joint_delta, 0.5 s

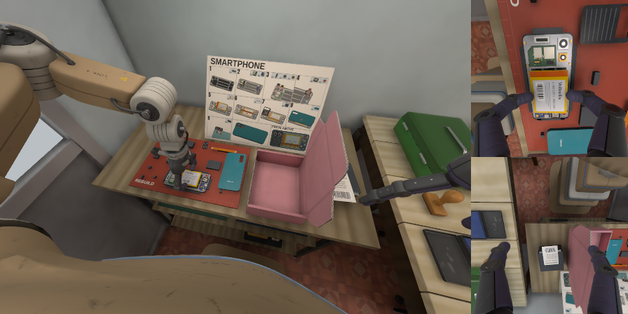R joints 148 39 -107 137 -70 44 100, 254 -239 276, 0 0 -100, 0 100 0, 126, tips 0 -74 146, 0 74 147. L joints 98 34 -116 116 -67 -5 -8, 334 246 27, 0 0 -100, 100 4 0, 48, tips 0 33 132, 0 -31 132. Torso joints 481. Base. Camera 94 18 542, 57 15 -80, 25 -97 0

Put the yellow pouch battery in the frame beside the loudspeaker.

L480498494486511483488484t500493498i500512496 B500500500
